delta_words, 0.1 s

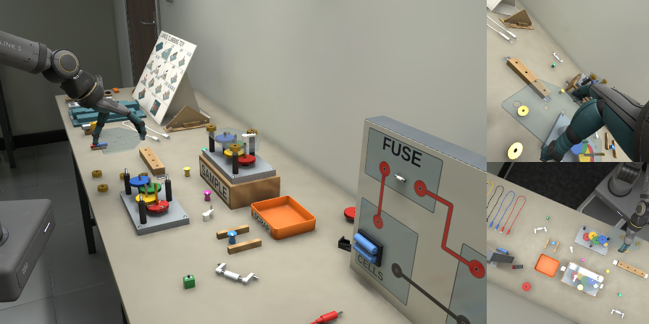R -302 388 1041, -1 100 1, 91 0 42, 81, tips 13 -15 100, 18 95 101, 3 93 103. Base. Camera 1321, 0 40 92, 100 1 0

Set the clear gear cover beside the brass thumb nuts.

R left 31 down 43 away 36 tipaway 0t499507502i500493503m500498500 B500500500
